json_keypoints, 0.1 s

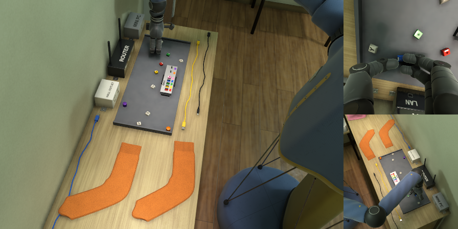R 870 -210 19, 0 -1 -100, -45 89 -1, 5, tips 0 -16 159, 15 14 160, -15 9 159. Camera 315 925 1098, 22 -58 -79, -89 -44 8
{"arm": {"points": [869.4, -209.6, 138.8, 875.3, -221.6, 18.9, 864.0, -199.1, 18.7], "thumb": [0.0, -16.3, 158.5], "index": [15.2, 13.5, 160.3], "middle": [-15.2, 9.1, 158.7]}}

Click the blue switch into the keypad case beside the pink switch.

{"arm": {"points": [869.5, -209.3, 139.2, 874.2, -218.9, 19.2, 865.3, -201.0, 19.1], "thumb": [0.0, -13.0, 156.7], "index": [15.2, 9.4, 158.5], "middle": [-15.2, 9.2, 158.2]}}
